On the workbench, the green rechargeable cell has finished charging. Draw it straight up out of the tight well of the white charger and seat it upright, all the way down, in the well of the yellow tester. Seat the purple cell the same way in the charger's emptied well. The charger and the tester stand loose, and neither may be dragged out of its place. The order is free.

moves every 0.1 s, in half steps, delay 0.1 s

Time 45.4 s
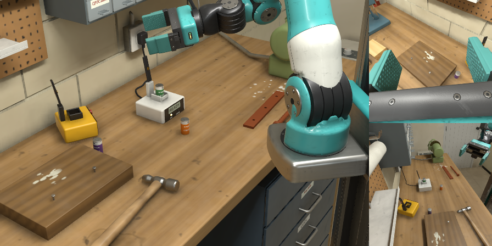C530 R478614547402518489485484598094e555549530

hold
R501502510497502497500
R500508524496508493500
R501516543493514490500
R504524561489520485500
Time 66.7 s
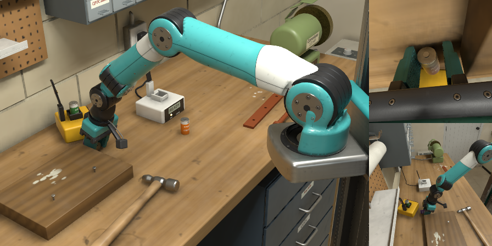C530 R433712583472594520442500419035e495611542

R501498499500500500466
R500500500
hold
hold
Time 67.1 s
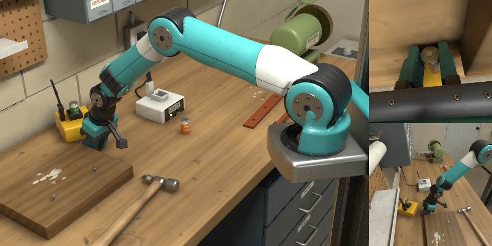C530 R433711583472594520441500419024e495610542

hold
hold
R500482500
R501462501
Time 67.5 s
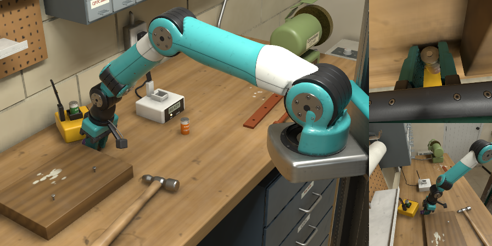C530 R433711583472594520442500419024e495611542

R507442505496508504500
R515436511490520512500
R529432520482536519500
R537438526475548526500
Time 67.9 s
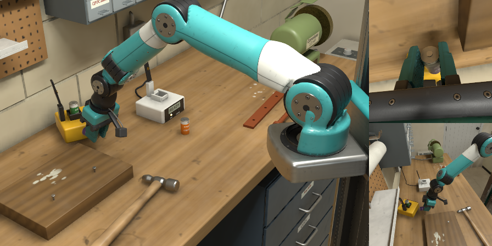C530 R435701584470593519436495423024e498601543

R540452526470554530500
R539462524468556530500
R538468527468556530500
R540470529466556531500
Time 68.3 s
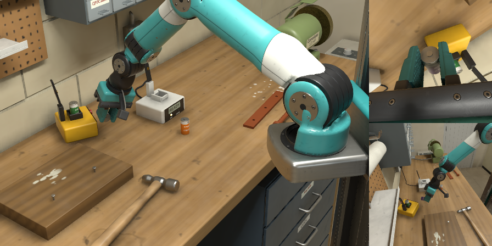C530 R442691588459590515418470451024e508590548

R541474530465556530500
R541476530465554530500
R542478532463554531500
R547480533462554532500
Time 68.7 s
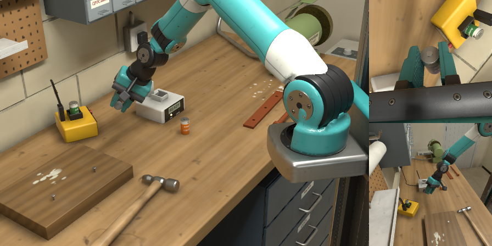C530 R451684595443581513418443504024e518585555

R545480532463552531500
R545482532462552532500
R544486533462550532500
R547488536460550534500
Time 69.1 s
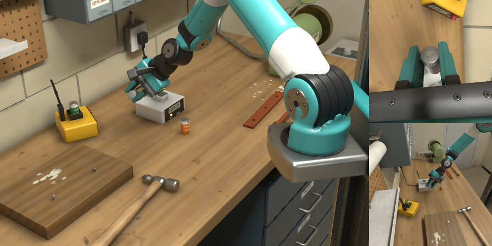C530 R460680602432572516440434545024e528584561

R547488533460550534500
R547490533459550535500
R547492533460546536500
R549494536462546538500
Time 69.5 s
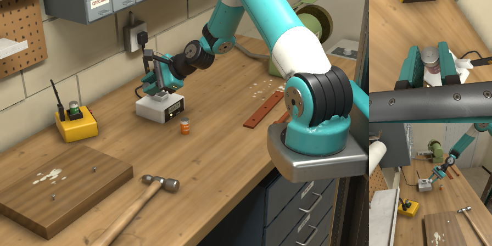C530 R471677610422558525486446583024e537586567

R552498539460546539500
R553500541460544539500
R560504542464540538500
R563508542470534533500
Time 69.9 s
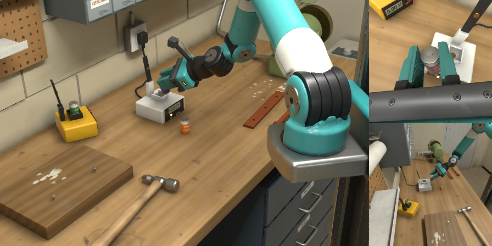C530 R482677618418544537528475593024e546591573

R555512539478524526500
R543512529486516518500
R522508515494508508500
R508504506497504503500
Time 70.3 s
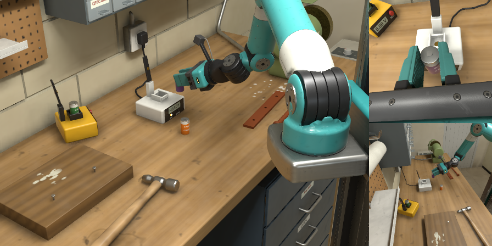C530 R493678626418535545548497588024e555598578

R500500500
hold
R497500500
R485504508
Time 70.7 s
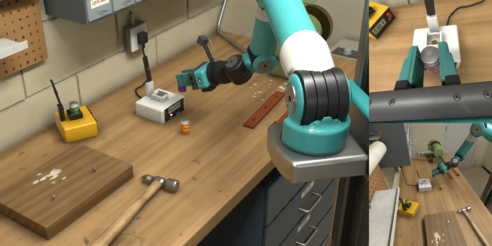C530 R495679627419534547550500587024e555598578

R472506517
R462508521
R459508521
R459508524
